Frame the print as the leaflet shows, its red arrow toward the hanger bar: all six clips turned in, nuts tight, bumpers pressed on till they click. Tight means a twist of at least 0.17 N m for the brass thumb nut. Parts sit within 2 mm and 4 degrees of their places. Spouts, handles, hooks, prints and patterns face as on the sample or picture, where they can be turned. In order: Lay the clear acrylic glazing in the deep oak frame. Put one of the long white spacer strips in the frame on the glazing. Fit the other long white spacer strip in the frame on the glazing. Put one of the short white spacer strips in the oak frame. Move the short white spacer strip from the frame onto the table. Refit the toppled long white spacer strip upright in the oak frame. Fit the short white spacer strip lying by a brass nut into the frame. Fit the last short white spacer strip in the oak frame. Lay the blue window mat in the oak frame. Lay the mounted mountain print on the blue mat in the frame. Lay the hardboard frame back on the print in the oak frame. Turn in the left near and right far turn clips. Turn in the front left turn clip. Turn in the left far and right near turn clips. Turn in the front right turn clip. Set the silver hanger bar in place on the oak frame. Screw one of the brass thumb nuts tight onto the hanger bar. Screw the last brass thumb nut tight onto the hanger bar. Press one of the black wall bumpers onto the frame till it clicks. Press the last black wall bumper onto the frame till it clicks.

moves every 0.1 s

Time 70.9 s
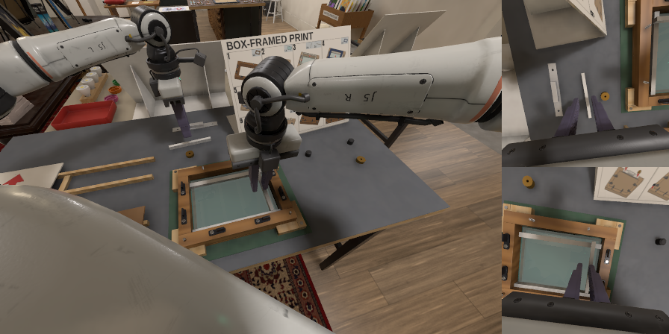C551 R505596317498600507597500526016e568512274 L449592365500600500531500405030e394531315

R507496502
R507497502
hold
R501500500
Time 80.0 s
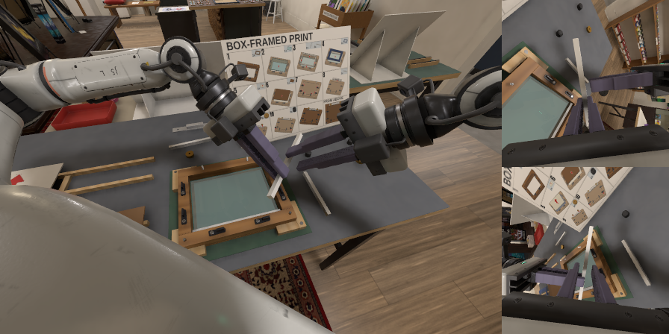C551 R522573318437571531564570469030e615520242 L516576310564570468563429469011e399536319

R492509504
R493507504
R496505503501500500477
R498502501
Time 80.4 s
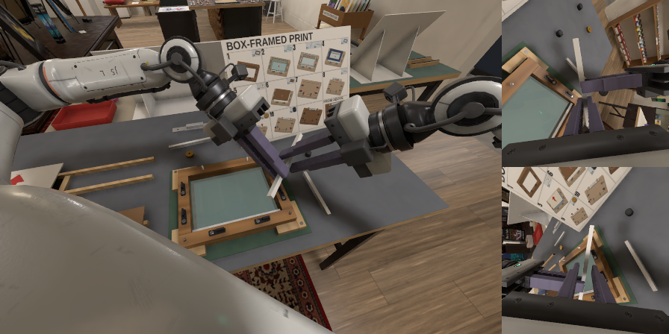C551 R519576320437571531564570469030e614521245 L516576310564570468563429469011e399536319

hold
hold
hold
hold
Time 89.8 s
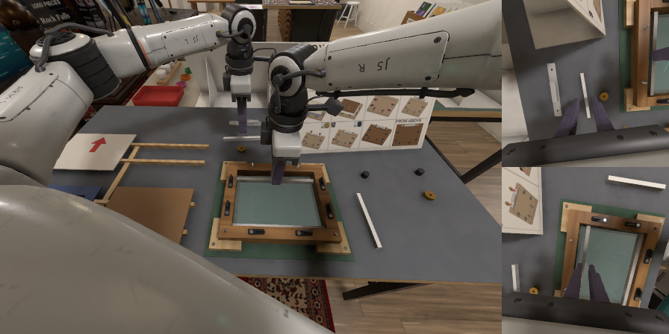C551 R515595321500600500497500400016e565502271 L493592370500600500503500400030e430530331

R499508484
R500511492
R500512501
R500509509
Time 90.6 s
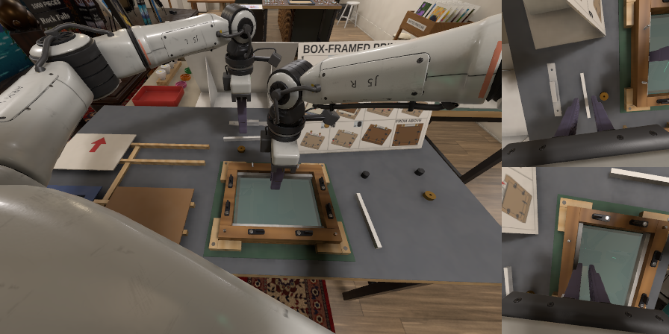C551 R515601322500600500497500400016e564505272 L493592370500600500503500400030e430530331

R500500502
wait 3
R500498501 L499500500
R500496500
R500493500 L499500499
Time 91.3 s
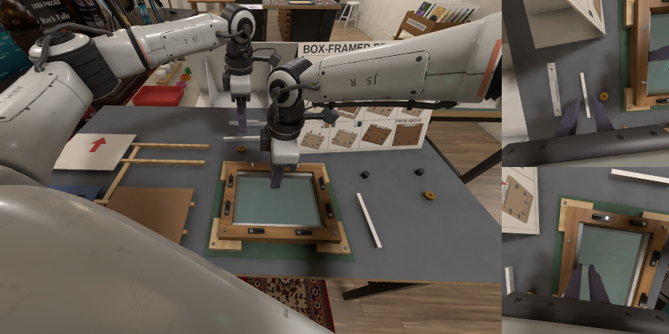C551 R515600322500600500496500400016e564505272 L493592370500600500503500400030e429530331

R500492499 L499500499
R500491499 L499500500500499500500
R499490498
R499490498
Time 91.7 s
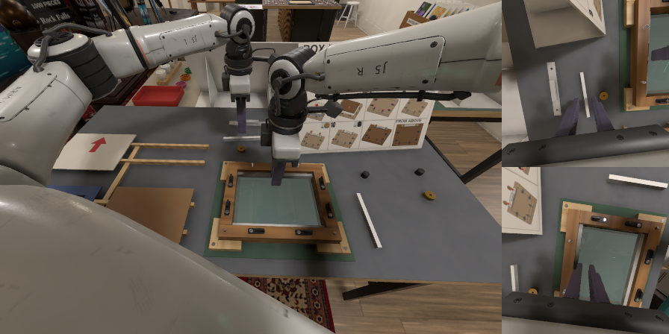C551 R515596322500600500496500400016e564503271 L493592370500600500504500400030e429530331

R500491498
R501491499
R500490499
R500490499
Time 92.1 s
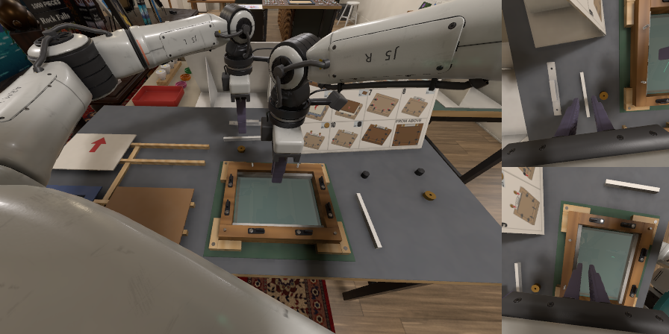C551 R515592321500600500496500400016e565501270 L493592370500600500504500400030e429530331

R500491499
R500491499
R500491499
R500493499
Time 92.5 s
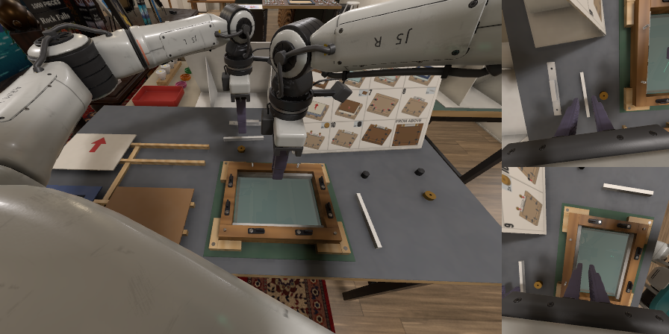C551 R515587321500600500496500400016e565499269 L493592370500600500504500400030e429530331

R501496498500498500500
R510498495500491500500
R521499491500482500514
R537500484500470500500
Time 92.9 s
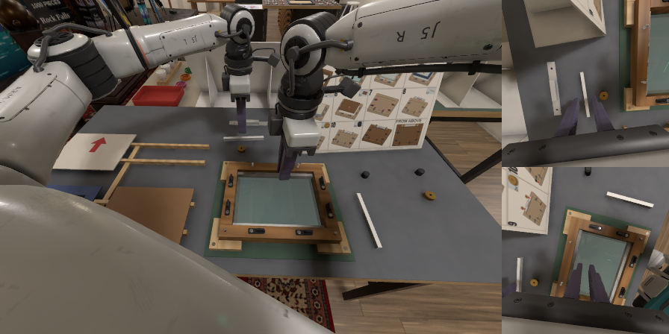C551 R520586319500600500511500401016e571497267 L493592370500600500504500400030e429530331

R550500479500460500500
R555500476499454500500
R556500475499452499500
R557500476499452499500e547507467
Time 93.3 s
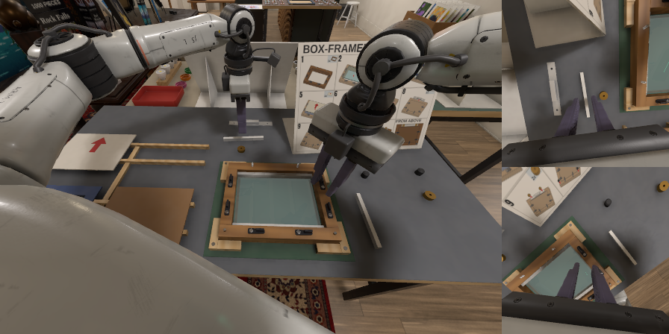C551 R543586308500600500570500429030e594499256 L493592370501600500504500400030e429530331

R556500476499453499500e543508464
R551502478499457500500e538511465
R542504481499464500500
R527508488500476499500
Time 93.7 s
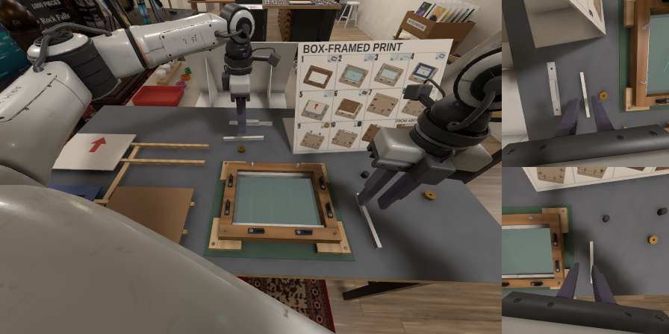C551 R565587299500600500599500485030e611504240 L493591370500600500504500400030e429530331

R513511495500489499500
R504511499499496499500 L500501500
R501508500
R500504500500500500500
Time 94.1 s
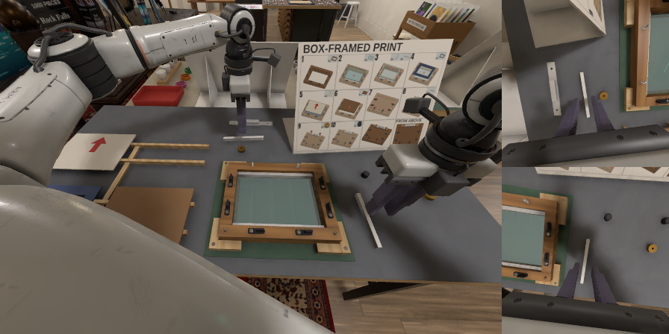C551 R569591297501600500600499496030e613506239 L493592370500600500504500400030e429530331

hold
hold
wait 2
L500503500
L501508500
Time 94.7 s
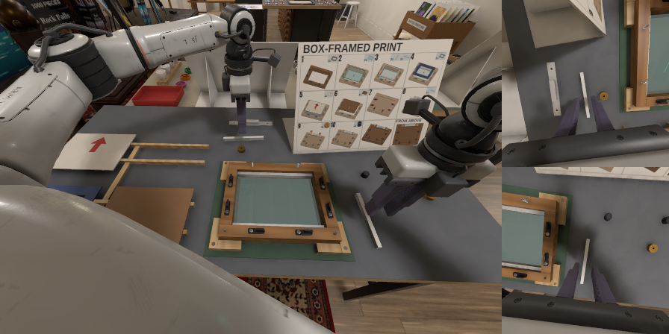C551 R569591297500600500600500496030e613506239 L493592370500600500504500400030e429530331

L501515500
L501520500
L500520501
L500517500
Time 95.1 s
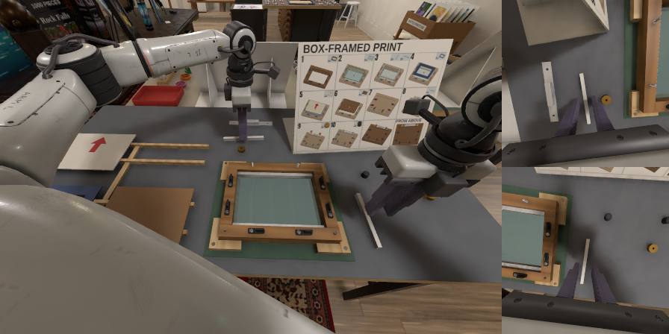C551 R569591297500600500600500496030e613506239 L493600370500600500504500400030e429534331

L500512500
L500507500
hold
hold
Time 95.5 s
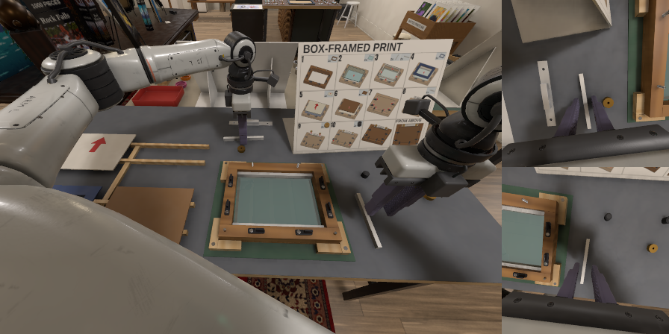C551 R569591297500600500600500496030e613506239 L493603370500600500504500400030e429535331

L500500500500500501478
hold
hold
hold
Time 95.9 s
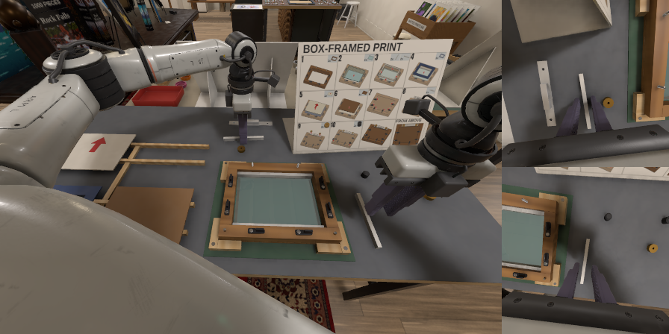C551 R569591297500600500600500496030e613506239 L493603370499600500504500400015e430535331

hold
L500500500500500499497
hold
L500500500
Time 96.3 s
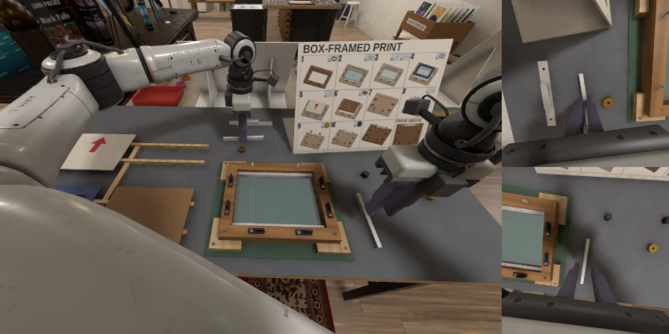C551 R569591297500600500600500496030e613506239 L493603370500600500504500400008e429535331

hold
hold
L500493500
L500484500
L500473500
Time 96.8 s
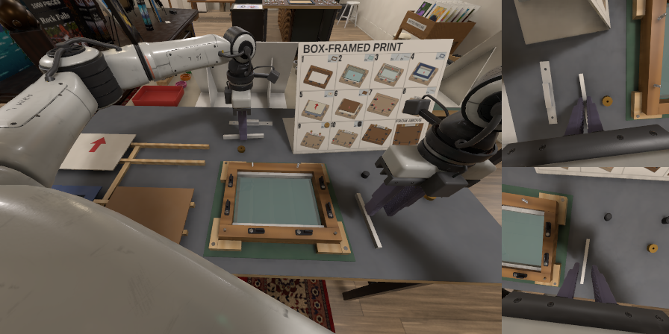C551 R569591297500600500600500496030e613506239 L493600370500600500504500400008e429534331

L501466497500499500500
L501468487500493501500
L502476475500485501500
L503488460500476500500
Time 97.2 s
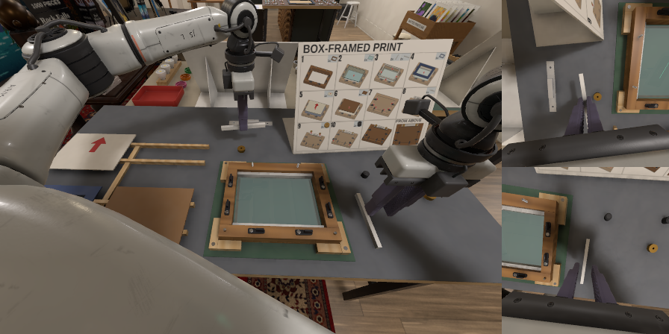C551 R569591297500600500600500496030e613506239 L494587364500600500515500401008e428528330

L504497447500469500500
L504500442499466500500e486495496
L504500441499465500500e491494497
L504500441499464500500e498498499
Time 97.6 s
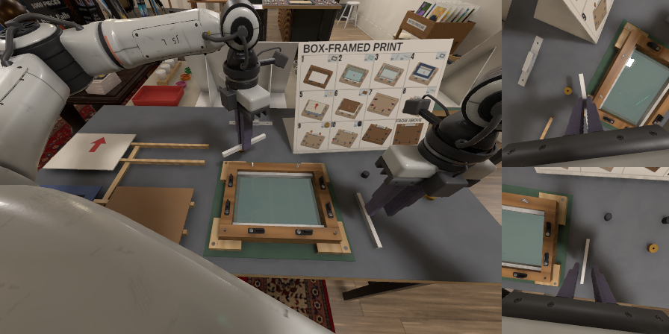C551 R569591297500600500600500496030e613506239 L495586340500600501561501420008e421527329

L505500442499465500500e502497500
L505501444499466500500
L504503448498469500500
L503506463498478500500
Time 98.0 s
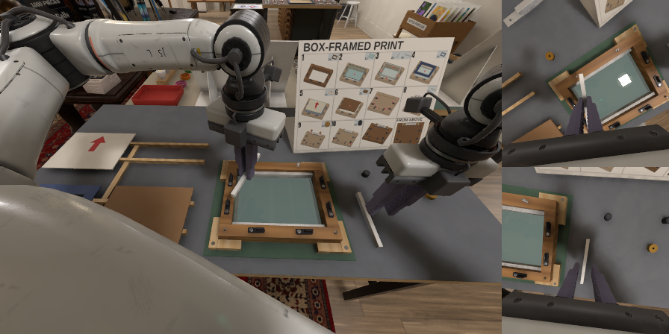C551 R569590297500600500600500496030e613506239 L497586316500600501592500460008e423524329

L502509479499488500500
L502509491499495500500
L501506497
L500503500
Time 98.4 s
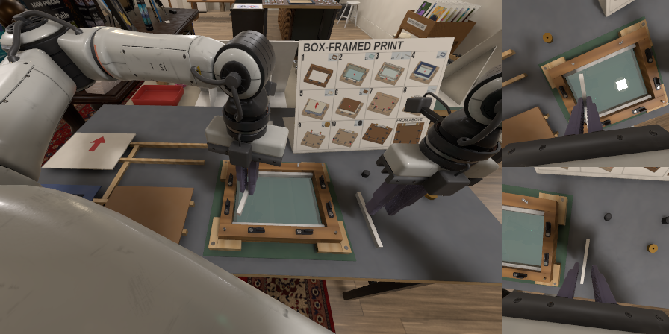C551 R569591297500600500600500496030e613506239 L498589310500600500596500471008e425525330

hold
hold
hold
hold
L500503500
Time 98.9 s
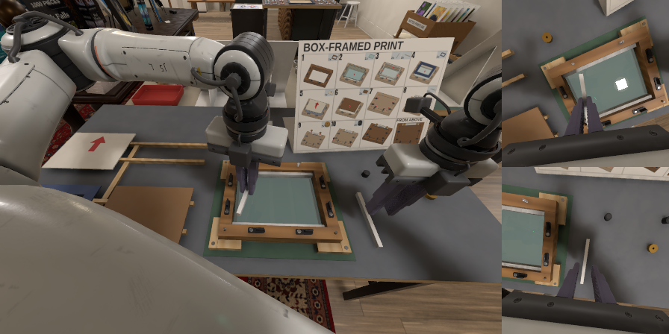C551 R569591297500600500600500496030e613506239 L498589310500600500596500471008e425526330

L501506501
L501510502
L501514502
L500516501500499500500
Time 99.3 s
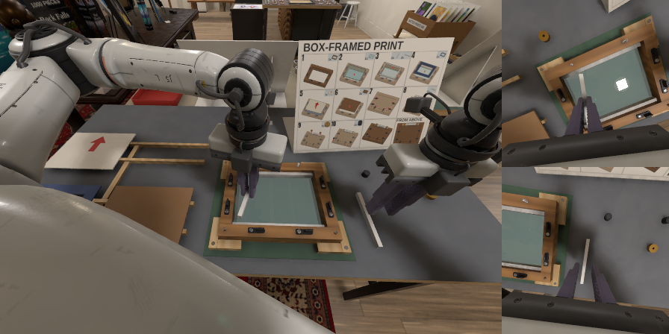C551 R569591297500600500600500496030e613506239 L498594311500600500596500471008e425528330

L499515500500497500500
L496511500501492500500
L494507500500488500500
L494504500500486500500
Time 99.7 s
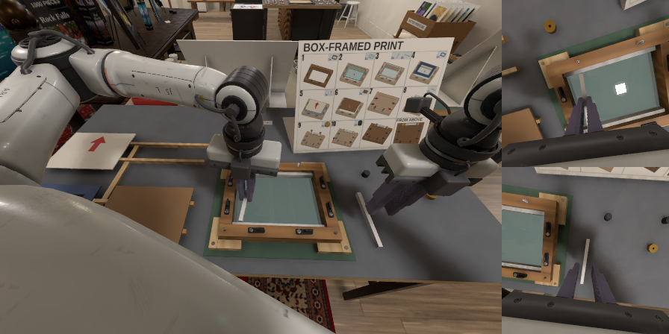C551 R569591297500600500600500496030e613506239 L496599311500600500599500484008e424530330

L494503500500486500500
L496502500500491500500
L498501500500496500508
hold
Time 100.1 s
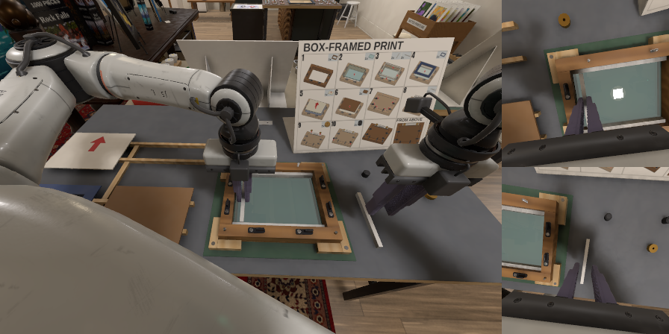C551 R569591297500600500600500496030e613506239 L495600311500600500600500496008e422531329

hold
hold
hold
hold
L500490500
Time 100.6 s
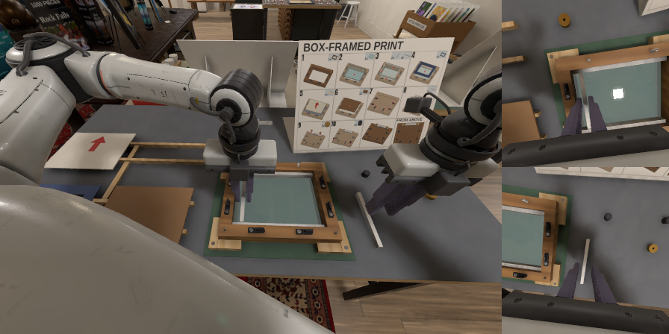C551 R569591297500600500600500496030e613506239 L495600311500600500600500496016e422531329

L501481500
L506486500
L511496499
L515504500
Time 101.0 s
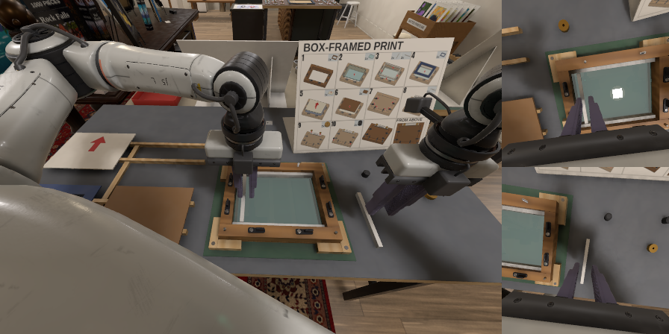C551 R569591297500600500600500496030e613506239 L497594311500600500600500496016e424529330

L516509500
L509512500
L499512500
L491508501
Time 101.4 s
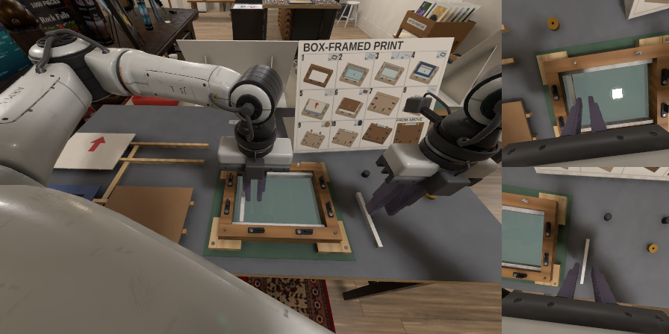C551 R569591297500600500600500496030e613506239 L501599311500600500600500496016e428531331

L487503500
L489500500
L492500500
hold
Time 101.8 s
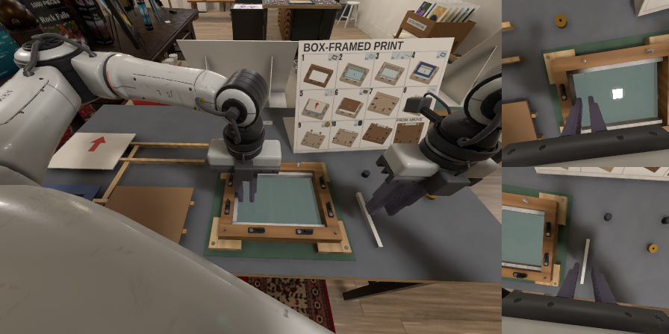C551 R569591297500600500600500496030e613506239 L496600311501600500600499496015e423531330

hold
hold
R499500501 L499498500
R498500502 L500496500e502493500
L500494500e501492500
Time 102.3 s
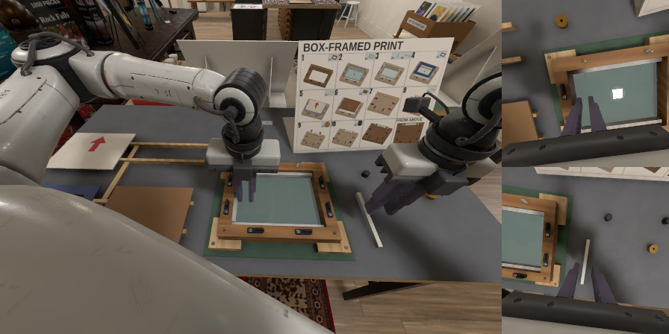C551 R569591298500600500600500496030e613506239 L496599311500600500600500496015e423531329

R499500501 L501492500e503495500
L501490500
L501490500
R500500500 L501490500
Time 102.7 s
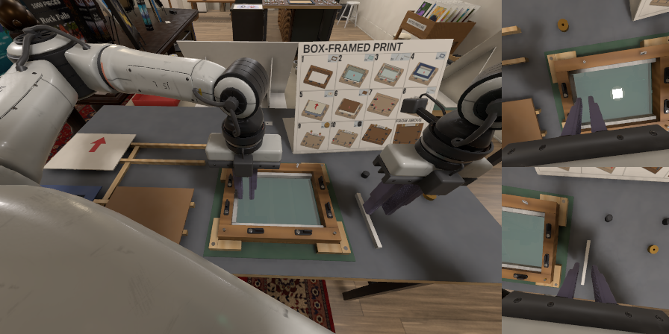C551 R568591298500600500600500496030e612506240 L497596311500600500600500496016e424529329

L502491500
L502491500
L502490500
L502490500
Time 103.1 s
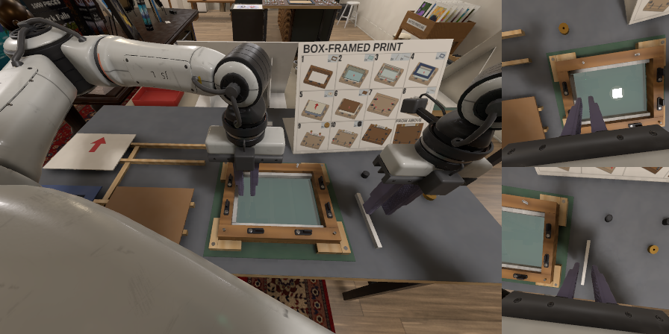C551 R568591298500600500600500496030e612506240 L497591311500600500600500496016e424527330

L501491500
L501491500
L501491500
L501493500
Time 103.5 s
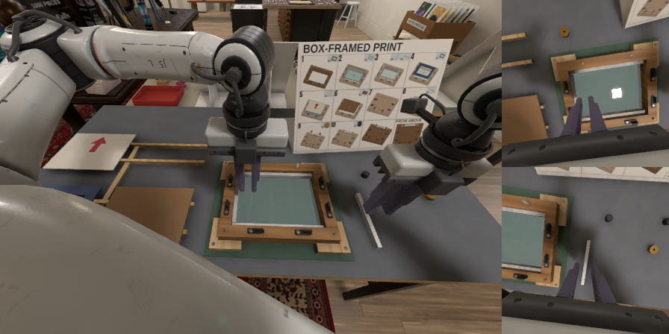C551 R568591298500600500600500496030e612506240 L498587311500600500600500496016e425525330

L499495501500501500500
L491498506500508500500
L481500512500518500540
L467500519500531500540
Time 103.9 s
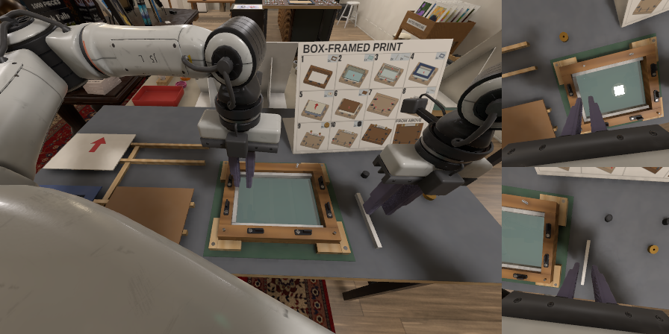C551 R568591298500600500600500496030e612506240 L494586314500600500598500482016e420526328

L456500525500541500540
L452500528500545500540
L453500528500545500531
L461500524500537500500
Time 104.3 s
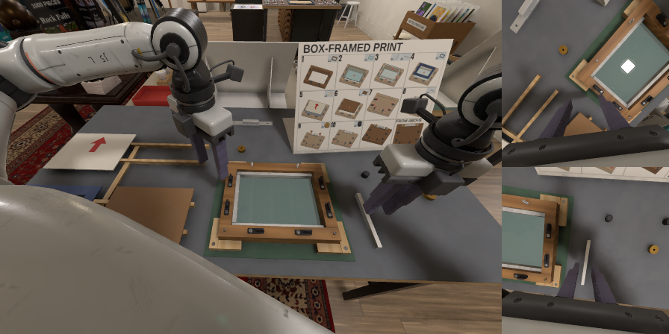C551 R568591298500600500600500496030e612506240 L474586325501600500568500426066e399530319

L472500517500527501500
L485500509500515501500
hold
L500500500501501500500
